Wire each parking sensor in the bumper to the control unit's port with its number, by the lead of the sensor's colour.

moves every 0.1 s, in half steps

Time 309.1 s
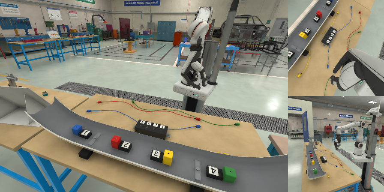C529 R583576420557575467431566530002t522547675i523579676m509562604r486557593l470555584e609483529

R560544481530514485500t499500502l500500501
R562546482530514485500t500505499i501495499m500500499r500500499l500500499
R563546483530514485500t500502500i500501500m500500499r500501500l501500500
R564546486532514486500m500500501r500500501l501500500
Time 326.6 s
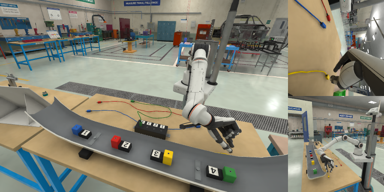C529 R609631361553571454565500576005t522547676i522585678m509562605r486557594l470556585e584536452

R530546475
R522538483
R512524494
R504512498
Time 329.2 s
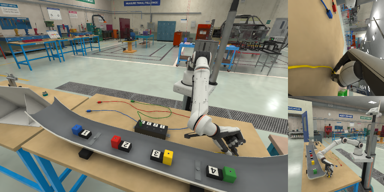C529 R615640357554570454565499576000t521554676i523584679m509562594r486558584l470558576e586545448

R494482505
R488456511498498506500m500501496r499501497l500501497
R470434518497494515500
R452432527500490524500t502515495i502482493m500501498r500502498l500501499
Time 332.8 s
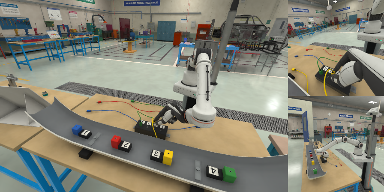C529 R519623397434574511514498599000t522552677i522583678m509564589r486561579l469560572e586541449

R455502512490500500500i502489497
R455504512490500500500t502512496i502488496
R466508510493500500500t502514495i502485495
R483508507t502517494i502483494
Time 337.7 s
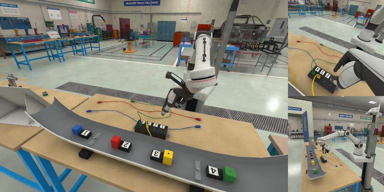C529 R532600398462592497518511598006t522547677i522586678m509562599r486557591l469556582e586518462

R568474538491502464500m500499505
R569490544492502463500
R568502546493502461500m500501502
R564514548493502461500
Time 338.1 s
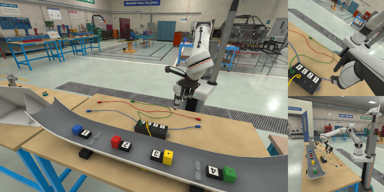C529 R548598406488599491522511597006t522547677i522586678m509561604r486557593l470555584e588506473

R563520549493502461500
R559528552492502463500
R556534552492504460500
R551540553493506461500
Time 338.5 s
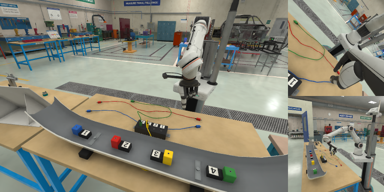C529 R563604417515598485527510596006t522547677i522586678m509562605r486557593l470555584e588500481

R547544551493504461500
R545550551492504463500
R543552550492506463500
R543554547494508464500
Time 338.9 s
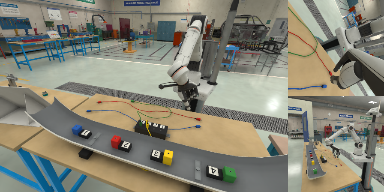C529 R575615427541589479533507594006t522547677i522586678m509562605r486557593l470555584e584499485

R542556544494508464500
R540556540493508465500
R537554534495508469500
R526536518497504480500
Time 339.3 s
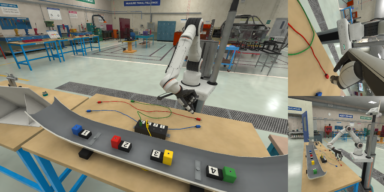C529 R585626435561575472540502591006t522547677i522586678m509562605r486557593l470555584e577503483

R514520508498502489500
R505508503
R500502503
R500498503500500500500
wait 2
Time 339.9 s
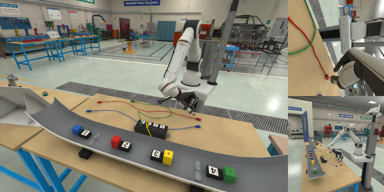C529 R587629435564571471541500591006t522547677i522586678m509562605r486557593l470555584e575505481

R522520493
R539542486500502500500
R539546486
R524536490
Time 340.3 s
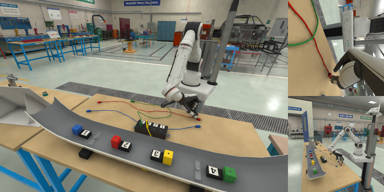C529 R593636433564571471542499591006t522547677i522586678m509562605r486557593l470555584e576508477

R513524495
R506512499
R500506503
R500504503
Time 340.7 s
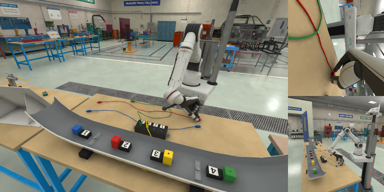C529 R595640432564571470542500591006t521547677i522586678m509562605r486557593l470555584e576510474

R500506503
hold
Rt500501500
hold
R500504503
R498504503499502502500t501500500
R497502505
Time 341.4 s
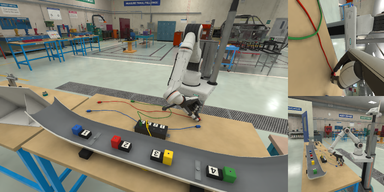C529 R595640432564571470543499590005t521547677i522586678m509562605r486557593l470555584e576510475

hold
R498504503
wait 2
Rt501505500i501495500
hold
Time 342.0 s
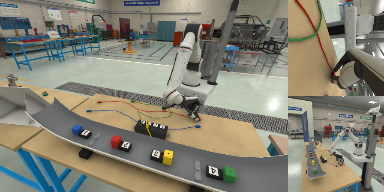C529 R595640432564571469544499590005t521548677i522586679m509562605r486557593l470555584e575510475

Rt500506500i501494500
R499506502499500502500t500505500i501492500
Rt500503499i501493498
Rt501510496i502487495m500500497r500501497l501501498
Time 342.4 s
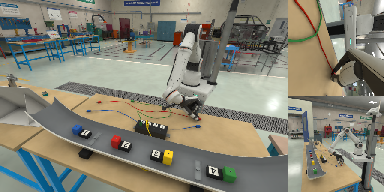C529 R594639432564570469544499590000t521552677i522584680m509562605r486557593l470555584e575510475

Rt502517493i504481492m500499495r500500496l501501496
Rt502518494i504478492m500500495r500500496
Rm500500495r500500496l501501496
Rt502515495m500500496r500501496l501501497
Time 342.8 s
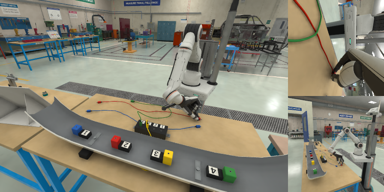C529 R595640433564570470544499590000t522554676i522584679m509562599r486557588l470556580e575510475

Rm500500496r500501496l501501497
Rm500500496r500501496l500501497
Rm500500496r500501496l500501497
R496492502m500500496r500501496l500501497
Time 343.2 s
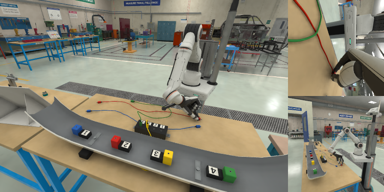C529 R595640433564570470544499590000t522554676i522584679m509562594r486558583l470558575e575510475

R492468504499500504500m500500496l500501497
R481446506502498511500t501514496i503482494m500501497r499502498
R463442508507494522500t501509497i502488496m500501497r499502498
R450454509511492530500t501511497i502486496m500501498
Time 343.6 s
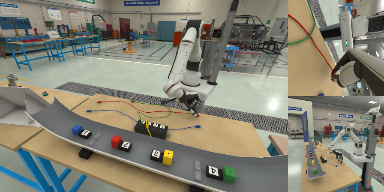C529 R590631433558576472542501591000t521553676i523582679m510563590r486560580l469559573e579504480

R441470507513492534500t502513496i502485495r500501499
R439480503515492535500t502516495i502483494
R440486495513492534500t502518494i503481493
R442486486513492534500t502519494
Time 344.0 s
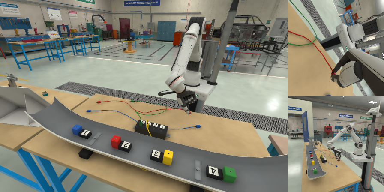C529 R575627434538591482536503593000t521552676i523582679m510564589r486561579l469559572e582501483

R442486481515494535500i503481493
R445486478513494536500
R445488474512492535500
R449488469512492535500
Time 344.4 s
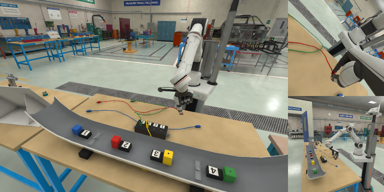C529 R562624429515599493530502595000t521553676i523582679m510564589r486561579l469559572e584503479

R451488465513492536500
R454490465512492535500
R453490462512492535500
R456490462512494535500
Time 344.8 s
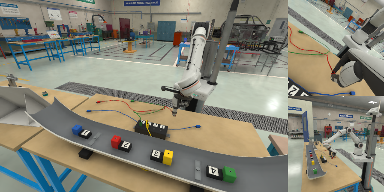C529 R550622421489599502524500597000t521553676i523582679m510564589r486561579l469559572e586509471

R460492457512494535500
R462494453512492535500
R464494450512492535500
R467496450512492535500
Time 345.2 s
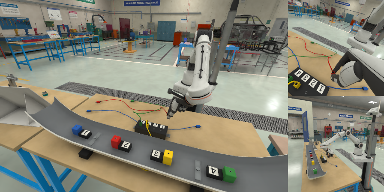C529 R540620411464593510519497598000t521553676i523582679m510564589r486561579l469559572e588519461

R469498446512492535500
R470504449512492535500
R466512454512492535500
R471516465509492529500
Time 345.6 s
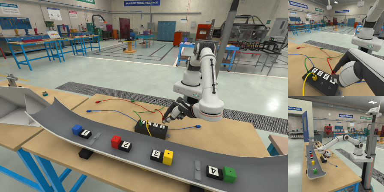C529 R532620399442580515516492598000t521553676i523582679m510564589r486561579l469559572e590536450

R480516483506494519500
R490510497502496511500
Rt503515495i502484494
R499500502t502510497i501489496
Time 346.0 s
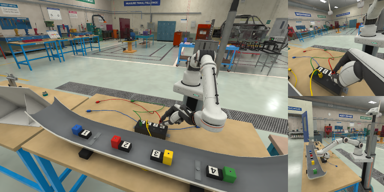C529 R529622397434573516514491599000t522553676i522582679m510564589r486561579l469559572e591542447

Rt502508498i501491497
hold
hold
R478500499493500500500t502511497i502489497
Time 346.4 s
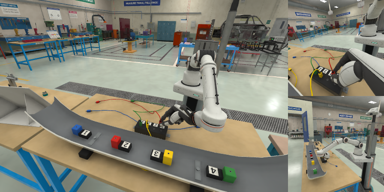C529 R529622397434573516514491599000t522552677i522582678m510564589r486561579l469559572e591542447

R458502497487502501500
R457504499487502501500t501512496i502487496
R471506499490500500500t501514495i502485494
R486506500t502517495i503482494
